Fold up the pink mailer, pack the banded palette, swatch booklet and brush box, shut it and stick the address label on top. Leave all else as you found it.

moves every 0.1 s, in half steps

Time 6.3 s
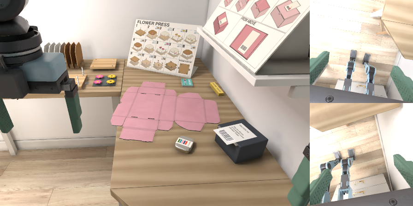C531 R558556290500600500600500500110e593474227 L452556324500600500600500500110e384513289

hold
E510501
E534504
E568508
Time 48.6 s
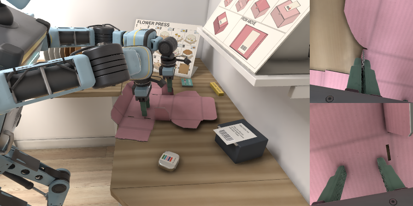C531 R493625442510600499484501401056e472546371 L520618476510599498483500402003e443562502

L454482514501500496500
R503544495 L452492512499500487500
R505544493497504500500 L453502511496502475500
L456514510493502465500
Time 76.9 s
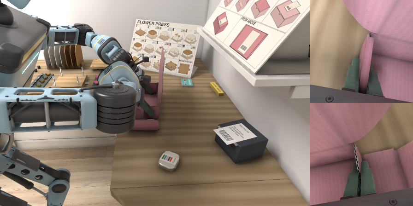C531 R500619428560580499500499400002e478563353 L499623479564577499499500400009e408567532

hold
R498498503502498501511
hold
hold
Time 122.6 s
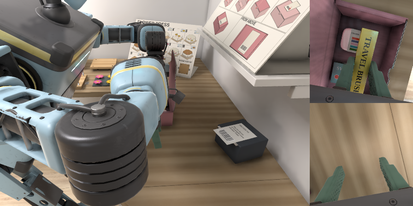C531 R505604374521598500500500400063e485541297 L502606439501598479400501500025e482563526

L505554476500502500500e512526481
L502566494
L499556502
L499536502500500500510
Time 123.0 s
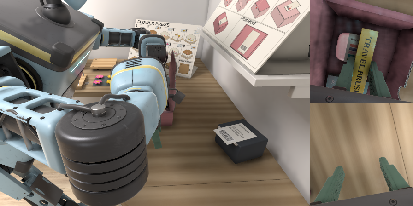C531 R505604374521598500500500400063e485542297 L502618438500598479400500501025e483569524

L500516500
hold
hold
hold
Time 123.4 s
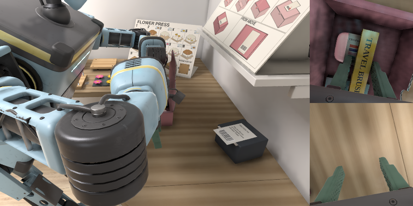C531 R505604374521598500500500400063e485542297 L502619438500598479400500501035e483570524

hold
L500462500
L499424502
L498412504
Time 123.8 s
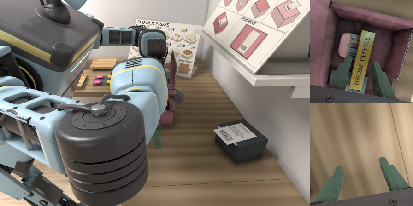C531 R505604374521598500499500400063e485542297 L502612438500598479400500500035e484567524

L494424509
L493434512
L491442516499502502500e493464512
L492444519
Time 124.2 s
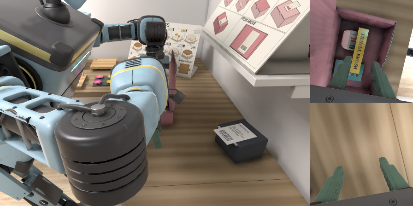C531 R505604374521598500500500400063e485541297 L500595441500598479400500501035e484559526

L494444519500502500500
L499446519500502500500
L505442519500502500500
L510434523
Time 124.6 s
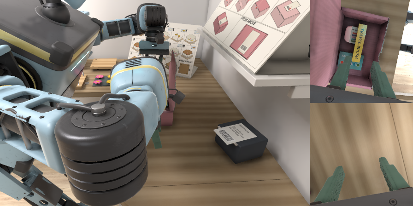C531 R505604374521598500499500400063e485541297 L501583445500598479400500502035e482553528

L512432524500502500500
L509456515
L503484503
hold
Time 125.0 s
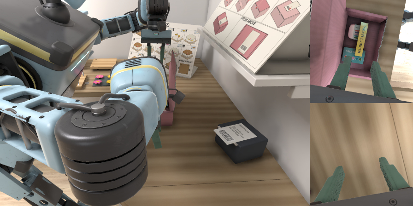C531 R505604374521598500500500400063e485541297 L502575448499598479400500503035e481549528

hold
B499500500
B490498502
B475495505
L494498500500500500500 B460493508
